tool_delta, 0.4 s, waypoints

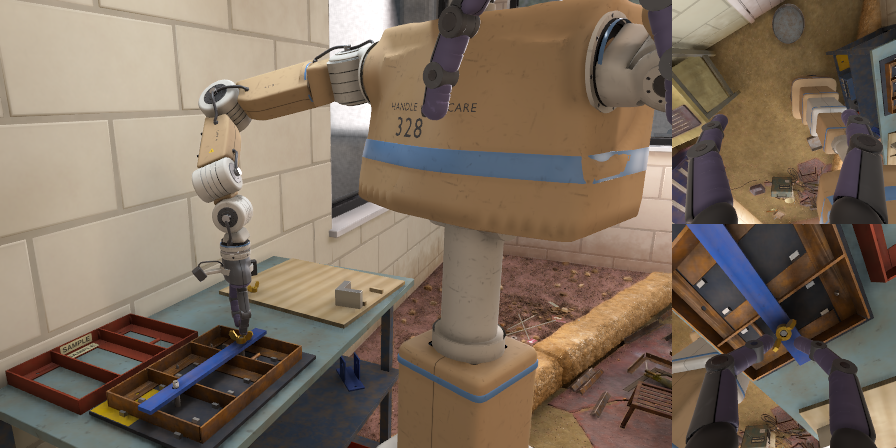R -204 458 961, 0 100 0, -42 0 91, 22, tips 0 -20 146, 0 19 147. L 116 3 297, 0 100 0, -64 0 77, 126, tips 0 75 146, 0 -74 147. Base. Camera 1391, 0 25 97, 100 1 0

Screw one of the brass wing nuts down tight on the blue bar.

R500499500500500521500i500500500 L500500500 B500500500
